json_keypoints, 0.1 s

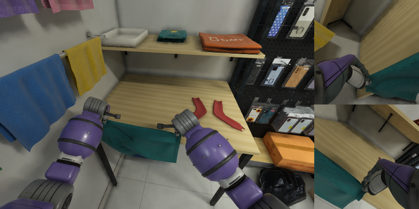R 596 -5 861, 8 0 -100, 100 0 8, 0, tips 14 36 125, 22 50 125, 4 49 126, -13 47 121. L 608 370 861, 1 28 -96, -97 -24 -8, 0, tips 17 -41 124, 20 -56 124, 6 -51 127, -12 -49 122. Base. Head 10 38. Camera 158 15 1360, 78 14 -62, 17 -98 0
{"right": {"points": [586.1, -4.8, 981.0, 586.1, -5.2, 860.5, 606.1, -5.2, 862.2], "thumb": [14.4, 36.3, 124.5], "index": [21.7, 49.5, 125.4], "middle": [4.5, 49.0, 125.7], "ring": [-12.8, 47.1, 121.4]}, "left": {"points": [606.8, 336.2, 976.1, 598.4, 367.8, 860.2, 617.7, 372.7, 861.8], "thumb": [16.6, -40.9, 124.2], "index": [20.3, -56.5, 124.4], "middle": [5.9, -50.9, 127.1], "ring": [-12.4, -48.5, 122.0]}, "base": [0.0, 0.0, 0.000], "head": [0.175, 0.662]}

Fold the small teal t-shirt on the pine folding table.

{"right": {"points": [609.9, -4.7, 978.9, 610.6, -4.9, 858.5, 630.5, -4.9, 860.3], "thumb": [18.7, 68.8, 109.5], "index": [18.5, 29.1, 115.2], "middle": [4.9, 39.6, 120.6]}, "left": {"points": [631.5, 337.5, 975.0, 623.6, 369.2, 859.1, 642.9, 374.1, 860.9], "thumb": [19.3, -71.2, 108.8], "index": [19.8, -43.3, 119.1], "middle": [4.8, -38.2, 120.4], "ring": [-12.4, -48.1, 121.9]}, "base": [0.2, 0.0, 0.000]}
